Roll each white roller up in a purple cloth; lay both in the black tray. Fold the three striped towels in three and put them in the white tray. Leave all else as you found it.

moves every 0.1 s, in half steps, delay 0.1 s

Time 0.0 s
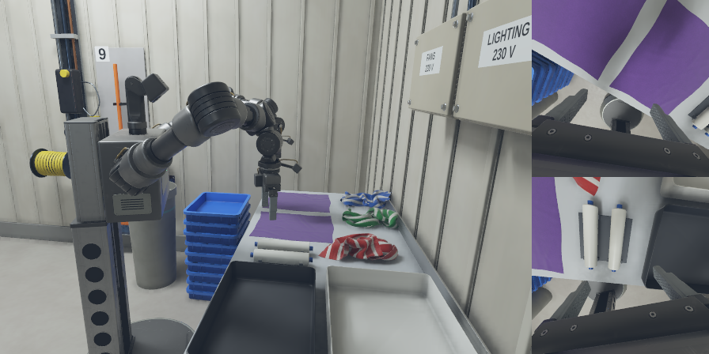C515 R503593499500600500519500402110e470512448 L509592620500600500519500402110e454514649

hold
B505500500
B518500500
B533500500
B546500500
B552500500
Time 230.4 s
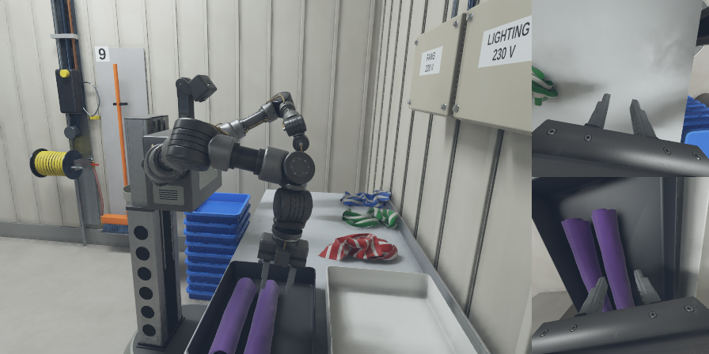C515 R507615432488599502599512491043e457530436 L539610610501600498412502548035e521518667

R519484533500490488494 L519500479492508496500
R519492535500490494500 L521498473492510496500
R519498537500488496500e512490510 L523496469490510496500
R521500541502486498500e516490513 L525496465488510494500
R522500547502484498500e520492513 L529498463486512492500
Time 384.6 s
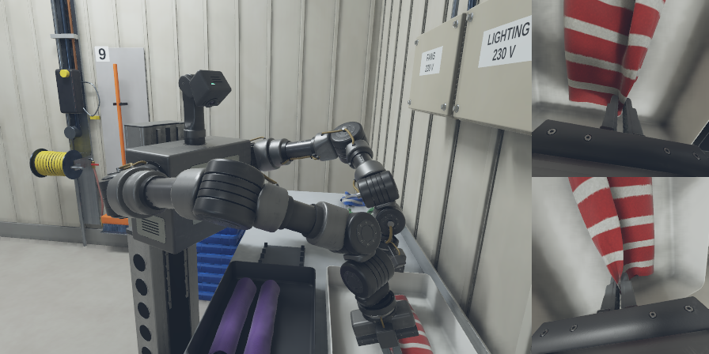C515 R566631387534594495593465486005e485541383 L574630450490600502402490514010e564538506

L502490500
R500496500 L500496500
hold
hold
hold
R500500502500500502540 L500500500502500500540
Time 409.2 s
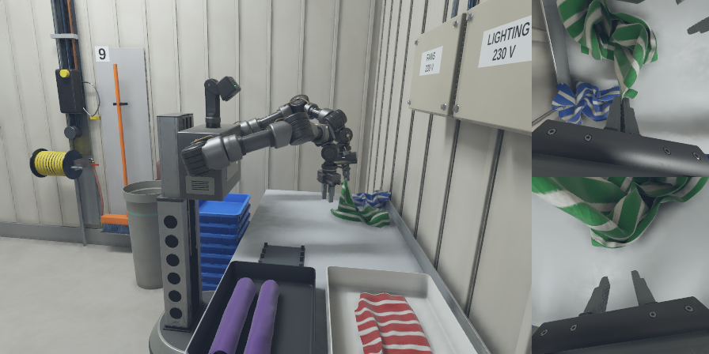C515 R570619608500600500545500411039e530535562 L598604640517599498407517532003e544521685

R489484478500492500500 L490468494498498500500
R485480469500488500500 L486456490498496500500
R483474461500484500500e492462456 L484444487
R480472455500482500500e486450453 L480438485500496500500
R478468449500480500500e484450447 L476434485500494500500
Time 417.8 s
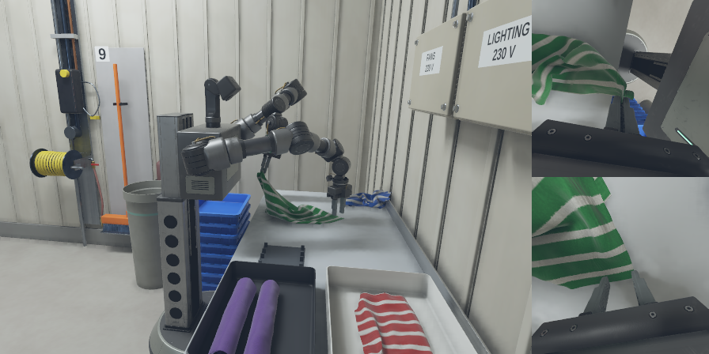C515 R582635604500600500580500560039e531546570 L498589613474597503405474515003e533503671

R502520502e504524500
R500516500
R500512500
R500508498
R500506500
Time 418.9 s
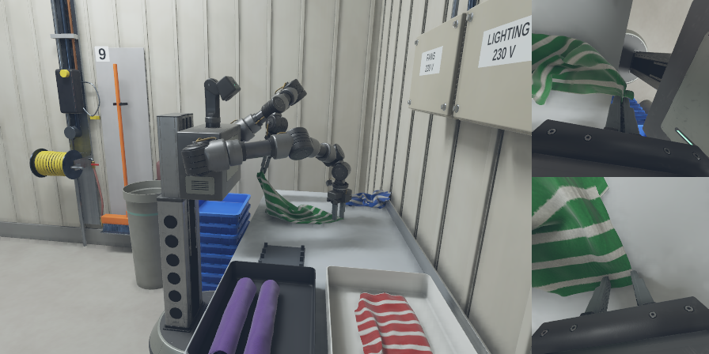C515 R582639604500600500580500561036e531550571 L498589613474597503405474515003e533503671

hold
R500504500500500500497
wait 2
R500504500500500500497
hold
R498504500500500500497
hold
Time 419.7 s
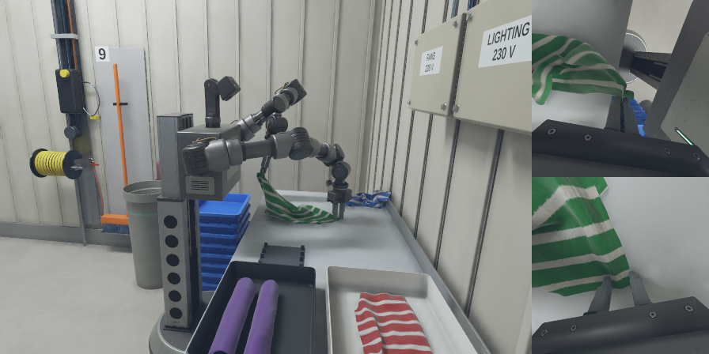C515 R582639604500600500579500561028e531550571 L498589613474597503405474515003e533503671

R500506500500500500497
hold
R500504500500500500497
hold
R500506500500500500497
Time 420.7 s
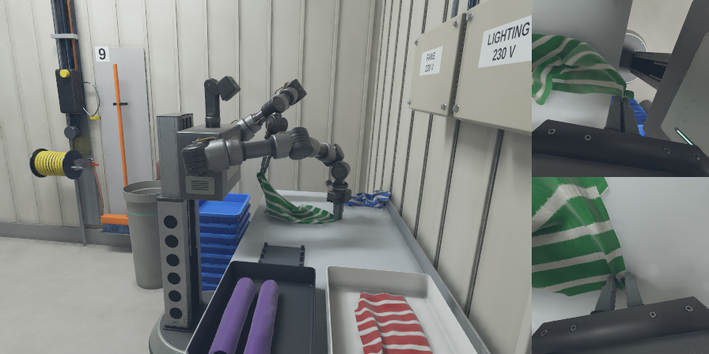C515 R582639604500600500579500561014e531550571 L498589613474597503405474515003e533503671

R500504500500500500497
hold
R500506500500500500497
hold
R500504500500500500497
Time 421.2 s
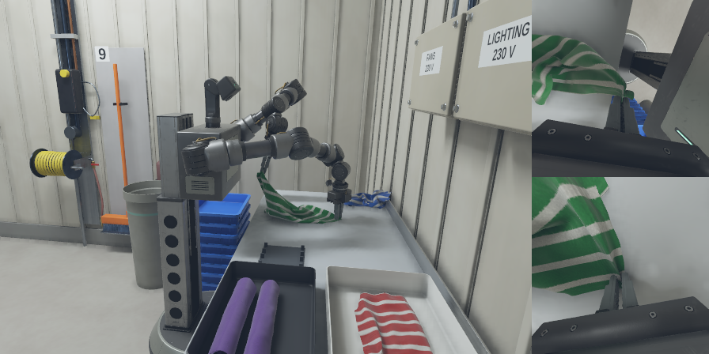C515 R582639604500600500579500561007e531550571 L498589613474597503405474515003e533503671

hold
hold
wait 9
R500494498500502500500 L504498504
R500478498500504498500 L508494510500502498500
R502454496500506496500 L511488518500504498500
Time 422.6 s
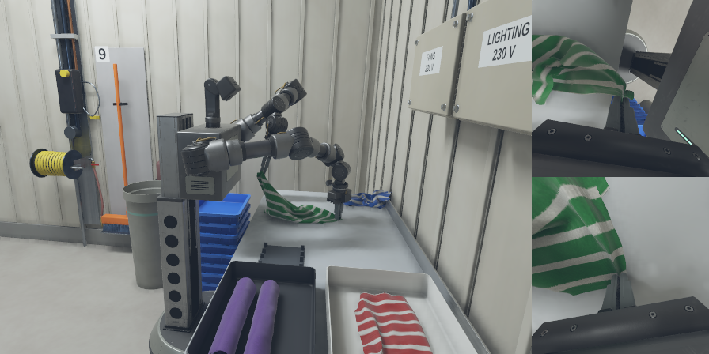C515 R582638604500600500580500560003e531548570 L498589613474597503405474515003e533503672

R500434494500508494500 L511482524498506496500
R500420492498512494500 L515478531498508496500
R500414492498512492500 L519476537498508496500
R500414492500512492500 L519476539498508496500
R500418490500512492500 L519478539498508496500
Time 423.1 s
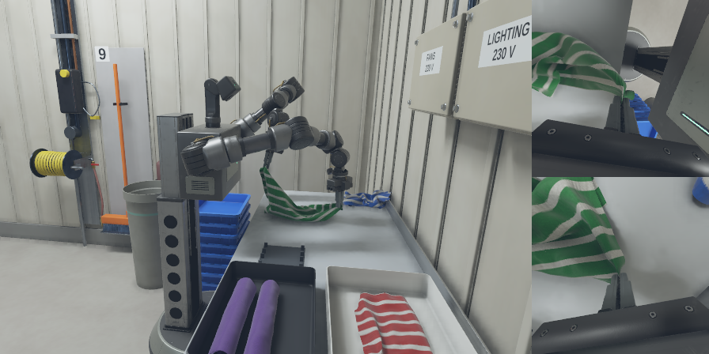C515 R582620602507600499585495553003e530535564 L502584620478597503405477521003e530500682

R500422488500514494500 L517476539498506496500
R500424486500514494500 L519476541498504496500e476484551
R501420484500516492500 L520472547498504494500
R501418482500518490500e474440485 L520472551500504494500
R503414478500520490500e468434489 L522468555500506494500
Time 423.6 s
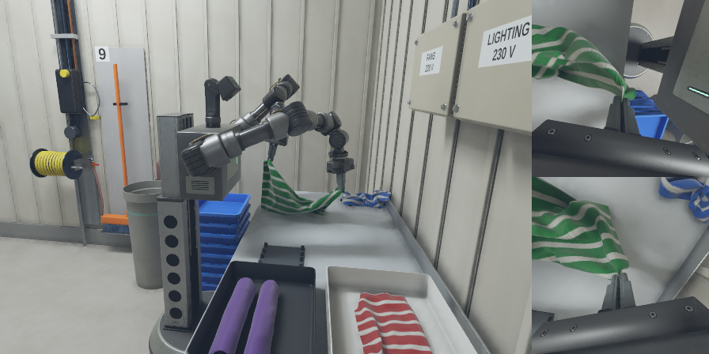C515 R583600599513599498590489542003e525521560 L507578631482598502405482525003e524496696

R501414478500520490500e468438489 L522468559498506494500
R501414478502518490500e468440489 L522468559498504494500
R503418478502518490500e466446491 L522470559500504494500
R503424476502518492500 L520470555500504494500
R501430478502518492500 L518472551500504494500
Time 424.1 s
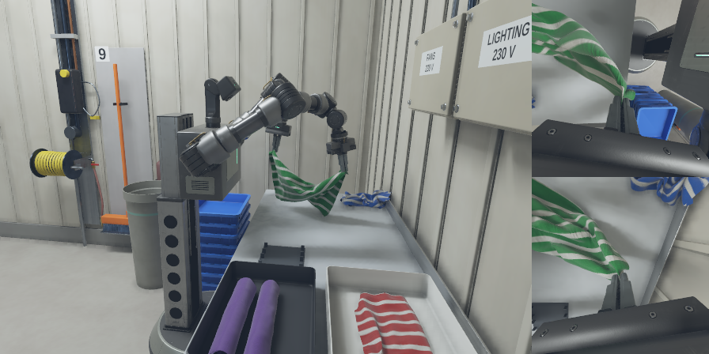C515 R583578593522598497594480526003e517507557 L512570646487599501405487530003e515495712

R501440480502516492500e476466493 L517476543500502494500
R501450484502514492500e474466495 L515480537500502494500
R500464486502512496500e480476495 L511486526e475494519
R500478488502510498500e488486496 L507492516e478492511
R500490492e494496494 L504496508
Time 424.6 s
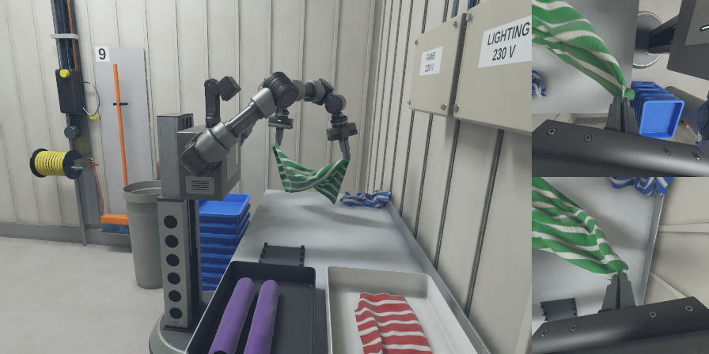C515 R583565589527596496596474513003e512500556 L516564656491600501405491531003e508494719

R500496494
R500500496500502500500
R498500496
R496504492502504500500 L498504498
R494510488502504500500 L498512496500502500500e498498498
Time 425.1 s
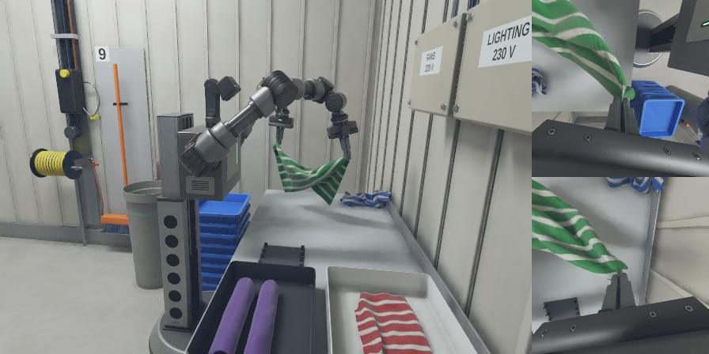C515 R583564588527596496596474510003e512500555 L516564657491600501405491531003e508494719

R491522484502504502500 L496522492500502502500e504500496
R487532478502504502500 L496530490
R483540473502506504500 L494540490500500504500
R481548469502506506500 L494548488500500506500
R479552467504506506500 L494554486500500506500
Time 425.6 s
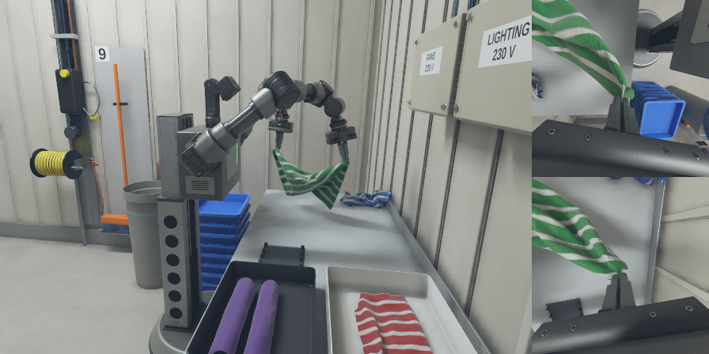C515 R580572582525597496597475506003e514502545 L515572655489599502406489532003e513496718

R477558465504506506500 L493558484502500504500
R475560463504506508500 L493562482502500504500
R473562463502506508500 L491562482500500504500
R473560463502506508500 L493562484500500504500e541526471
R475558465502506508500 L493560484500500504500e539526467
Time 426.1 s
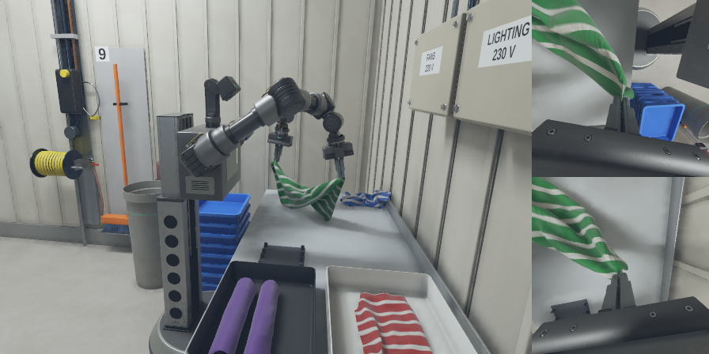C515 R574587573519598497598481500003e518509531 L513587650485599503406485532003e524503711

R475554467502506506500e505522462 L493558484e533522465
R477550467502506506500 L493554482e510490456
R477548469502506506500 L493552482e476442433
R479546469502506506500 L495548484e457418408
R477548467502504506500 L495548484e462432397
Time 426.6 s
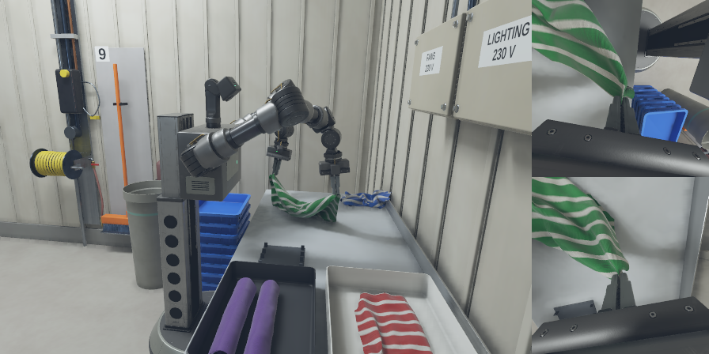C515 R569600565513599498599487494003e519515522 L512602646483599503407483532003e524496695

R477550467502504508500 L497550482e487468406
R477552467502506508500 L497554482e524516437
R477552469502506508500e505542460 L497556482e555554466
R477552469502506508500 L495556482e565570478
R479550471502504506500 L495554482e561572478
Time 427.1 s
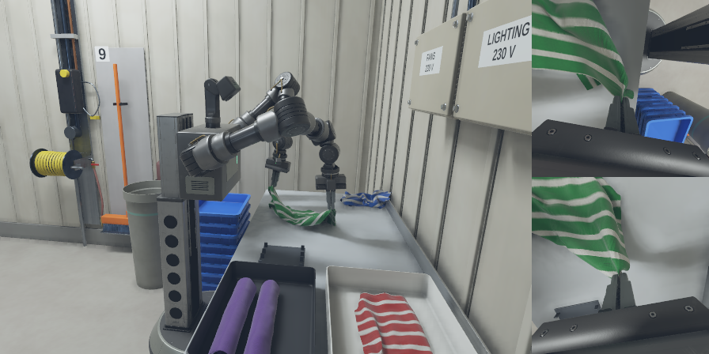C515 R563614557506600499599494490003e521524512 L511616641483599503407483532003e531501679

R479544469500504506500 L495550482e551566478
R479540471500504506500 L495544482500500500500
R483534477502504506500 L496538486
R485530483502504504500 L498532488
R488520486 L498522492
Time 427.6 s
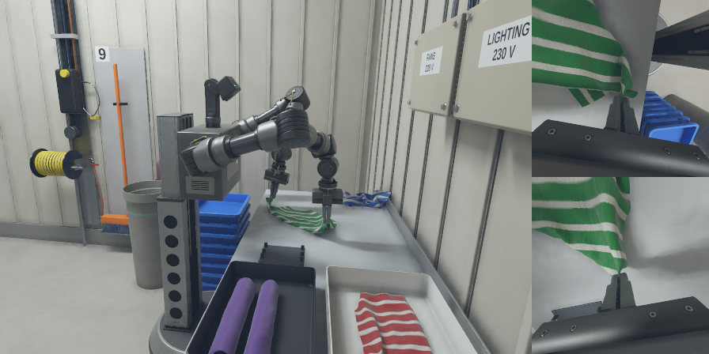C515 R558624550501600500599499486003e521531506 L510628637483598503407483532003e541514673

R492512492500502502500 L498514494
R498506496
L500502500
R500500500
hold
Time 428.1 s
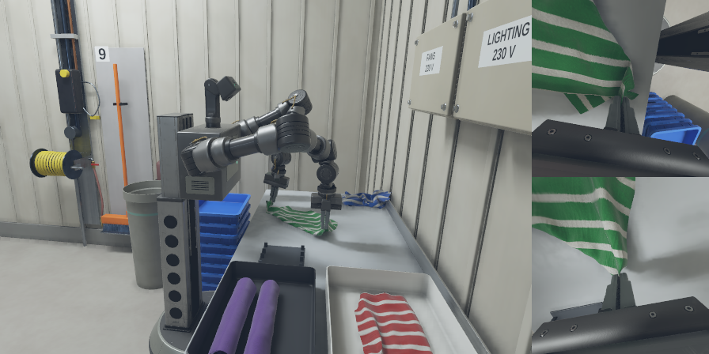C515 R557627548500600500599500485003e521532505 L509630636483599503407483532003e542516671

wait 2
R498490500 L500492502
R496480500 L500480504500502500500
R492462502500502498500 L502464506498504500500
R488448502500504498500 L504450508498504500500
R484434501500504498500 L506436508498506498500
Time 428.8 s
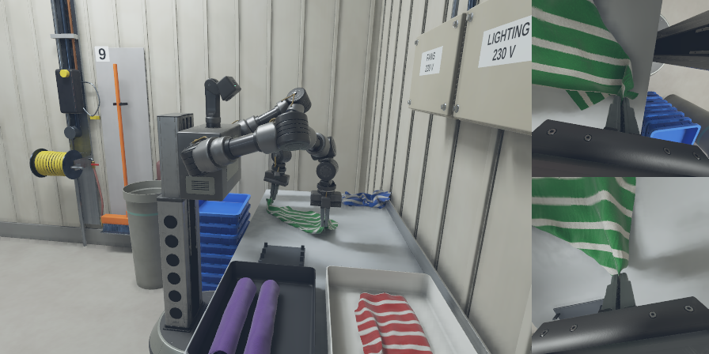C515 R556621548501600500599499484003e518528504 L510625637483599502407483533003e538510676

R482428501498506498500e474450497 L506428510500506498500e453436540
R480422503500506498500e470446499 L506424512500506498500e444434544
R480422503500506498500 L508422510500506498500
R480426501500506498500e468448501 L508424510498506498500
R482430501498506498500e464438509 L510428510498506498500
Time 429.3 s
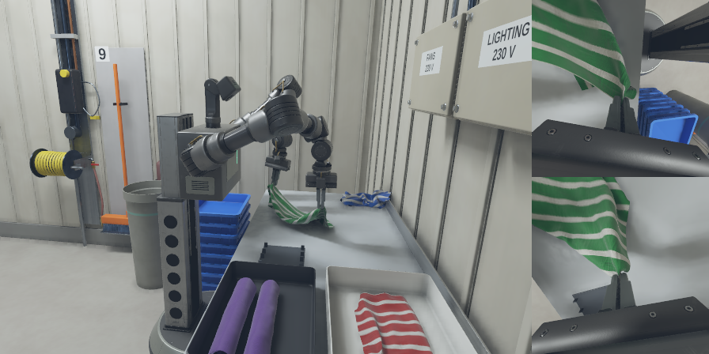C515 R551603549503600500598497479003e511515503 L512606639486599502409486538003e525495688

R480434501498508498500e462442509 L510432512500504498500
R478436503500508498500e464454501 L510434512500504496500
R474434501500508498500e462462495 L512432510498504494500
R474432499500510496500e454452500 L514428508498504494500
R470432501500512494500e446444504 L514426512500504492500e459486543
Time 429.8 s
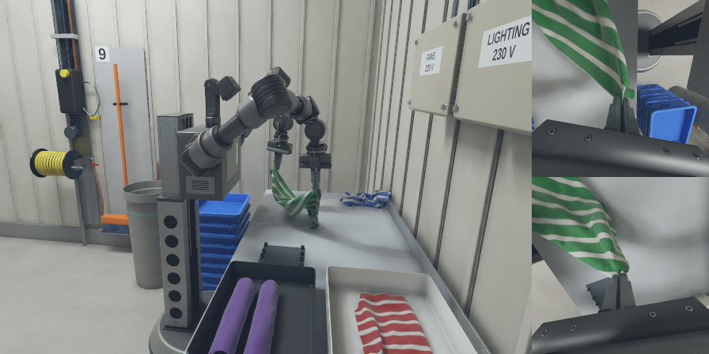C515 R545585549506600499596494472003e500502503 L514588642489599501410490542003e511486699

R468430503500512494500e446448502 L514424512500504492500e467492543
R468430503500512494500e448460498 L516426515498504492500e475498541
R468432501500512494500 L518428513498504492500e473496533
R468436499500512494500 L518430511498504490500e479498527
R468438499500512494500e448464504 L516432511500504490500e487502520
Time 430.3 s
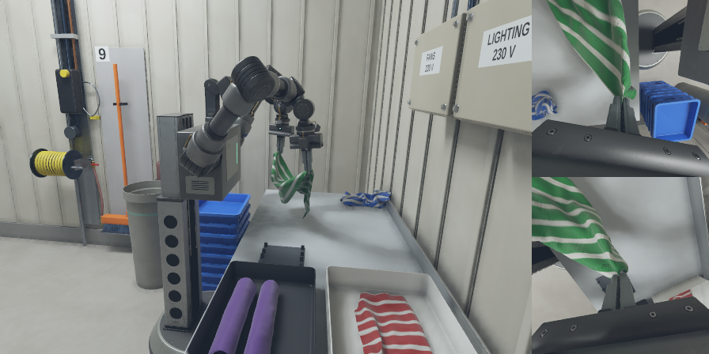C515 R538568549512599499592489462003e487491503 L518569646496600500411497545003e503485709

R470444501500510494500e442460512 L514438510500504492500e492502514
R474448503500510496500e448466510 L514446510500502492500e484494507
R478456501500508496500 L514454508500502492500
R482464499500506496500 L510462506500502494500
R488476498500506498500 L508472502500502496500
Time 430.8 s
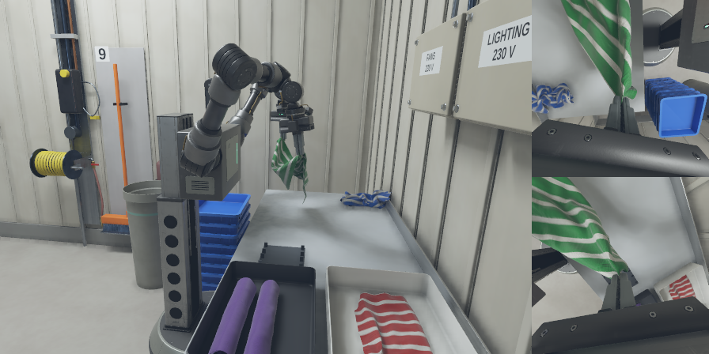C515 R531555549516599498588484454003e475484504 L522555648503600499412503547003e499484711

R492484500 L504482502
R496494502500502500500 L502492502500500498500
L502498502
hold
hold
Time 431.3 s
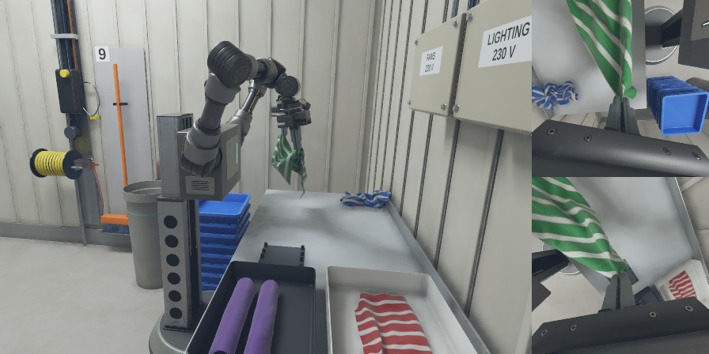C515 R529552549517598497586484452003e474483504 L523552649505600499412505548003e497483711

hold
hold
hold
hold
hold
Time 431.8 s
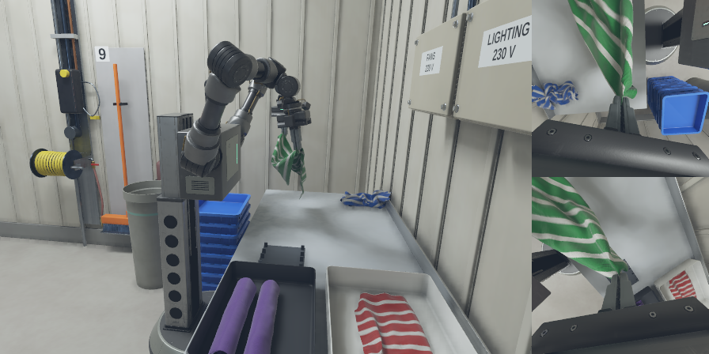C515 R529552549517599497586484452003e474483504 L523552649505600499412505548003e497483711

hold
hold
hold
hold
hold
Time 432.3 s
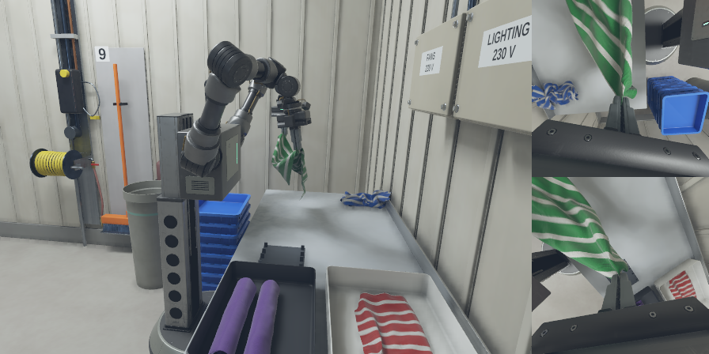C515 R529552549517599497586484452003e474483504 L523552649505600499412505548003e497483711

R502504500 L500506500
R502512500 L502512500
R504524500500500502500 L504524500
R506532500 L508532498
R508540500500500502500 L510540500
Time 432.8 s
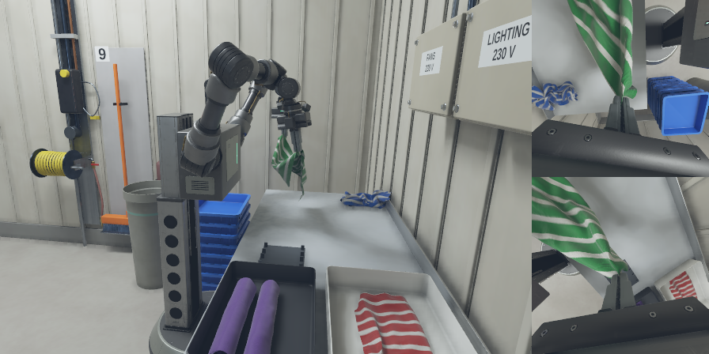C515 R530555549516599497587484452003e476485503 L523555649505600499412505548003e500485712

R508544498502500502500 L510544500
R510546498502500504500 L510546500e524516501
R512548500 L512546498e524516499
R516548501500500502500 L518548499e530518495
R522548499500500502500 L524548499e536520493
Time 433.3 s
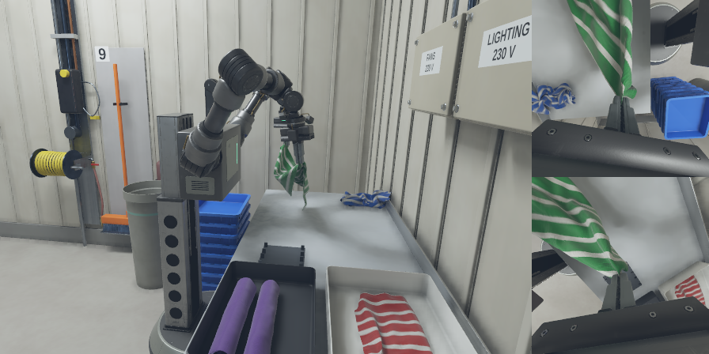C515 R532567549514599498587487452003e484490502 L526567649505600499412505548003e507489711

R532552497500500504500 L534552499500500502500e542524489
R542556495502500504500 L542556497500500504500e547528486
R550560494502500504500 L552558496500500504500
R552560494e548532512 L556558496500500504500
R554560494500500502500e547532516 L556558496
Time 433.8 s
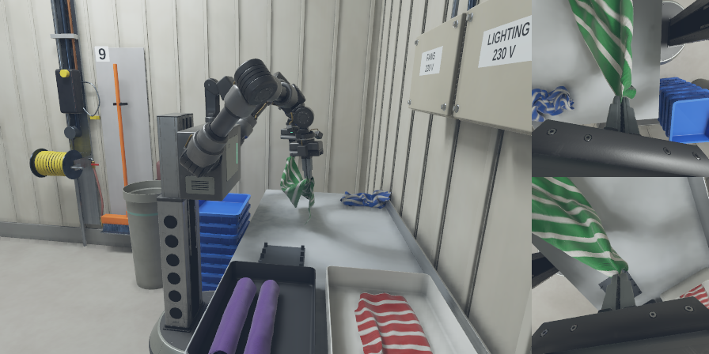C515 R542581548510599499587490452003e496498503 L536581648502600499412502548003e520497708

R554556494500500502500e547534516 L556558496500500502500
R550554496e546536514 L552556496
R546552496e540534511 L550554496
R544550496500500500500e536534511 L546552496500500500500
R542550495e536536513 L544552496
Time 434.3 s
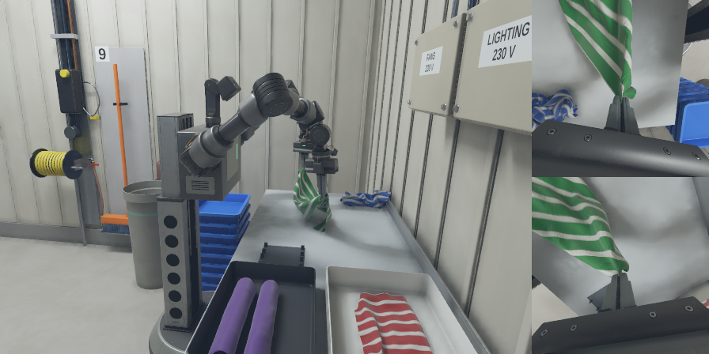C515 R555595547509600498588492452003e507507507 L550595647500600500412500548003e530506703

R542550495e534536513 L544554498
R544552496e534536513 L546554498
R544552496 L546556496
R544552498e536550509 L544556496
R542550495e534556505 L542556495
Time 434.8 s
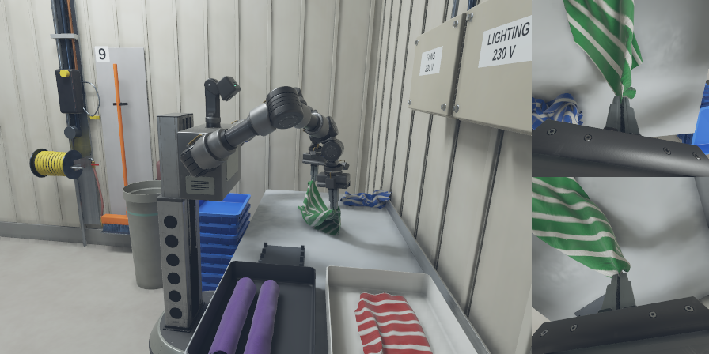C515 R567609546508600498588492452003e517517511 L562610646499600500412500548003e539516698

R540548495 L542552495
R538544497 L538548497
R534540499 L534542497
R528534499 L530536497
R522528499 L524530497e516536493
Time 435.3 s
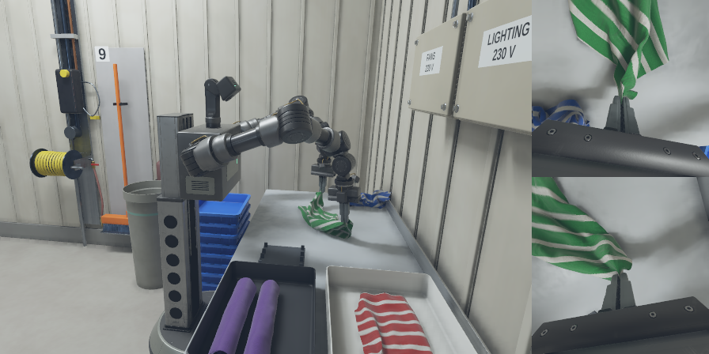C515 R576620545508600498588492452003e523528515 L572622645500600500412500548003e544525693

R516518499 L516522499e514534498
R510512498 L510514500
L506506500
hold
R500498500
